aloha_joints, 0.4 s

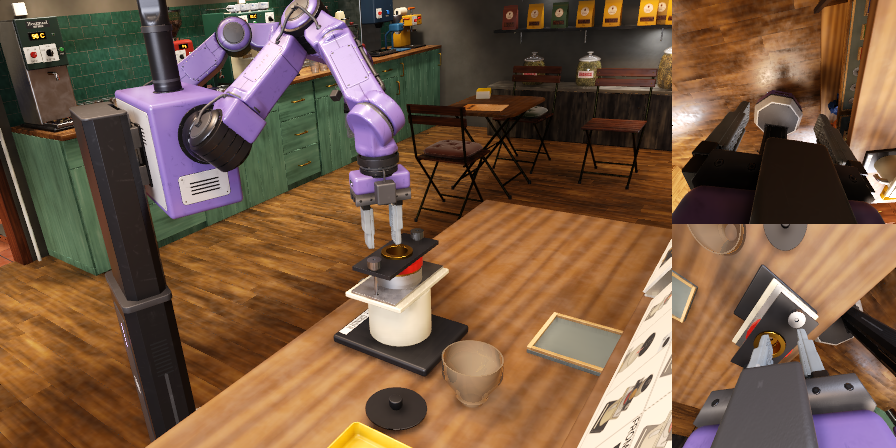R joints 134 -3 -78 123 75 -73 26, 227 -558 235, 1 0 -100, -93 36 -1, 38. L joints 130 -7 29 64 5 -82 55, 586 35 253, 0 0 -100, 0 -100 0, 94. Torso joints 774. Base. Camera -286 -1295 633, 46 80 -38, 85 -52 -8
[2.273, -0.128, 0.503, 1.114, 0.090, -1.433, 0.956, 1.00, 2.332, -0.055, -1.362, 2.145, 1.311, -1.280, 0.446, 0.40, 0.774, 0.000, 0.000, 0.000]

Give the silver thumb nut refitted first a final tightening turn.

[2.273, -0.128, 0.502, 1.113, 0.090, -1.434, 0.956, 1.00, 2.346, -0.001, -1.408, 2.153, 1.283, -1.263, 0.330, 0.40, 0.774, 0.000, 0.000, 0.000]
